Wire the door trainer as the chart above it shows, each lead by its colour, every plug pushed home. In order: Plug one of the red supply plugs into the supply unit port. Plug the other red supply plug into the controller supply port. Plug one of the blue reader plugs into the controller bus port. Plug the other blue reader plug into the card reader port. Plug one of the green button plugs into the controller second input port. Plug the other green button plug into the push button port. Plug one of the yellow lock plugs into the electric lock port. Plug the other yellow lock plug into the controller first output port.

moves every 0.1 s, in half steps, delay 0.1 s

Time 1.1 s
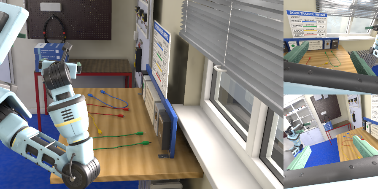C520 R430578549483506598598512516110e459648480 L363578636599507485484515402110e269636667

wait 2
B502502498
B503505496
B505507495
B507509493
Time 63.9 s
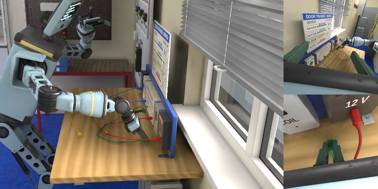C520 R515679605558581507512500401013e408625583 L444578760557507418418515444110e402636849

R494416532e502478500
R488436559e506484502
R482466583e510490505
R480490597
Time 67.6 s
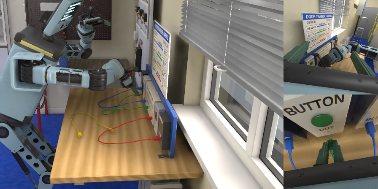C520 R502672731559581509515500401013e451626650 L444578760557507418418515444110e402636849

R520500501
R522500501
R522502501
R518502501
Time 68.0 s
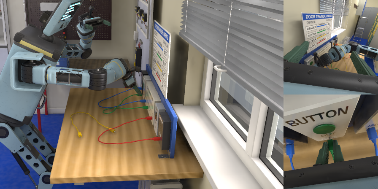C520 R505672732558581509515500401013e451626652 L444578760557507418418515444110e401636849

R520502501
R522502501
R520502501
R518502499
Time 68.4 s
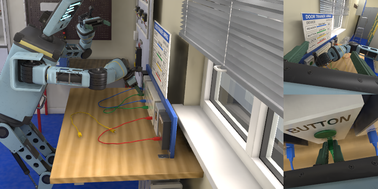C520 R506672732558581509515500401013e451626653 L444578760557507418418515444110e401636849

hold
hold
R512502499
R508502499500502496514
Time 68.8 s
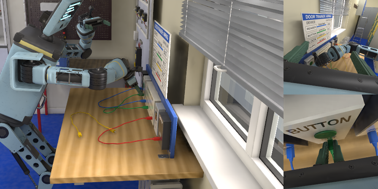C520 R506672732557581509515500401013e451626653 L444578760557507418418515444110e401636849

hold
R502504500
R500502502
R498498502500498500505
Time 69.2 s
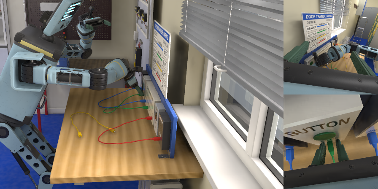C520 R507672732559581508514500401027e451626653 L444578760557507418418515444110e402636849

R488484499
R476466492500502500500
R457450477502506500500
R447446456502512500500
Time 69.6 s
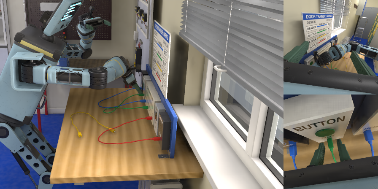C520 R502665729559580508513501401032e451623649 L444578760557507418418515444110e402636849

R449470426500524500500
R456494405498532502500
R461508393500534502500
R461512391500534502500e481500431
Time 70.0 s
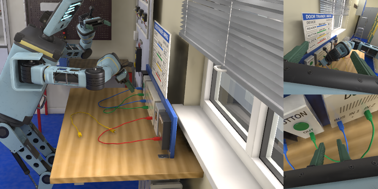C520 R492662710559581497493501400032e449622635 L444578760557507418418515444110e401636849

R459512389498536502500
R459510391498536502500
R459512391500536502500
R459512391500536502500e464502431
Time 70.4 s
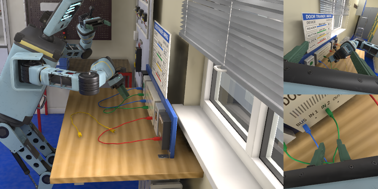C520 R484664686556581481467501406032e443623619 L444578760557507418418515444110e401636849

R459512391500536502500e460482431
R459510393500536502500e456482433
R459510391500536502500e450496433
R459512393498534502500e446504434
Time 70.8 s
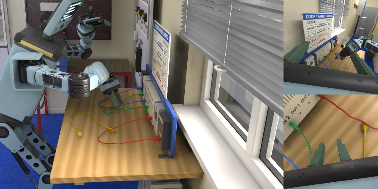C520 R476666663548582468443501418032e433621604 L444578760557507418418515444110e401636849

R459516395498532502500e442508436
R460520403500528502500e438508440
R471524426500516502500
R483522453
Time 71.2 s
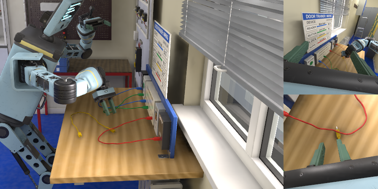C520 R468671642540582460429501430032e420623591 L444578760557507418418515444110e402636849

R491516477
hold
hold
hold
